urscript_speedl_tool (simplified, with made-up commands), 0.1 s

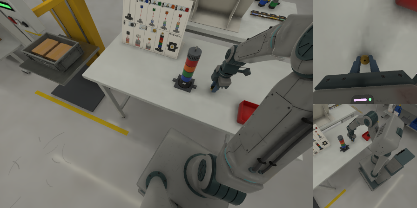R 319 561 387, 0 100 0, -6 0 -100, 25. Base. Head 33 63. Camera 1363, 0 89 46, 100 0 0

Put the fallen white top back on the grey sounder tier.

speedl(in_tool([0.000, -0.006, -0.193, -0.01, -0.01, -1.01]), a=5)
rq_move(220)
set_base([0.000, 0.000, 0.00])
set_head([0.00, 0.00])
